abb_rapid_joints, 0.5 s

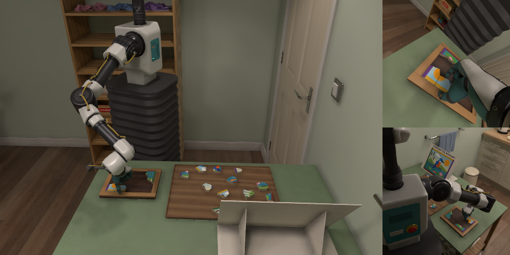R joints -19 61 76 93 -91 -136, 158 -534 35, 0 -1 -100, -45 89 -1, 29, tips 15 16 124, 15 77 126, 6 43 74, -10 40 65, -22 38 58. Torso joints 446. Base. Camera 874 -1346 898, -36 80 -48, 91 41 -1
MoveAbsJ [-18.6,61.3,75.7,92.7,-90.6,-136.4], vmax, fine, tool0;
g_MoveTo 28.8;
Set_thumb [14.6,16.3,124.4];
Set_index [14.6,76.7,125.5];
Set_middle [6.3,43.4,74.0];
Set_ring [-10.0,40.2,65.2];
Set_little [-21.5,38.5,58.4];
Set_torso [445.5];
Set_base [0.0,0.0,0.0];

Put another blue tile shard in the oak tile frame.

MoveAbsJ [-21.9,65.3,78.7,97.3,-88.4,-135.1], vmax, fine, tool0;
g_MoveTo 28.6;
Set_thumb [14.7,15.9,124.4];
Set_index [14.7,76.2,125.5];
Set_middle [6.3,43.5,73.7];
Set_ring [-10.1,40.1,65.6];
Set_little [-21.4,39.4,59.2];
Set_base [0.0,-0.1,0.0];
